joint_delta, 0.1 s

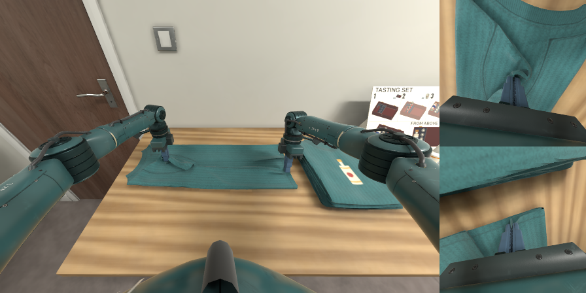R joints 80 24 -100 38 -81 91 -75, 560 -280 27, -30 0 -96, -96 0 30, 3. L joints 76 19 -83 37 81 -85 108, 616 237 38, -7 0 -100, 100 1 -7, 3. Torso joints 386. Base. Head 0 40. Camera 114 0 524, 77 0 -64, 0 -100 0

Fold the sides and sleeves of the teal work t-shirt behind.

R498494500487501503494497 L499491500481500501489502
